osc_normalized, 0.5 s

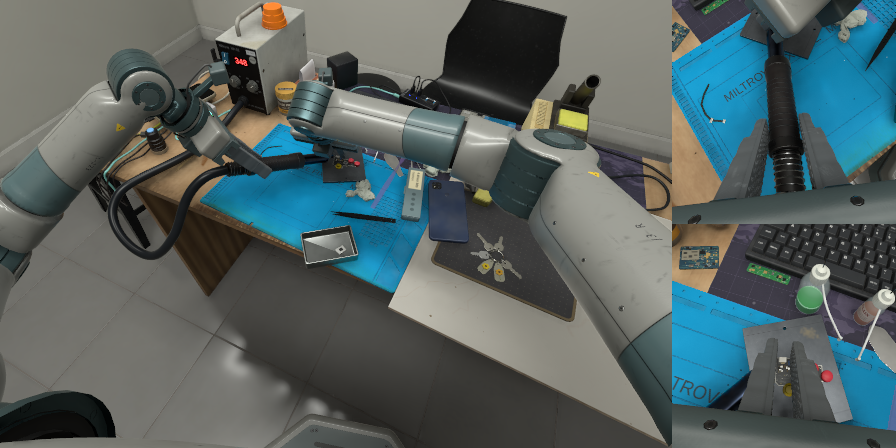R 741 120 778, 57 -6 -82, -11 -99 0, 15. L 608 257 836, 36 -38 -85, -72 -69 0, 34. Camera 129 16 1323, 59 11 -80, 18 -98 0

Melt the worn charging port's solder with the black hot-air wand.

[-0.006, -0.001, 0.034, -0.001, 0.000, 0.006, 0.77, 0.012, -0.023, -0.017, 0.009, -0.006, 0.005, 1.00]
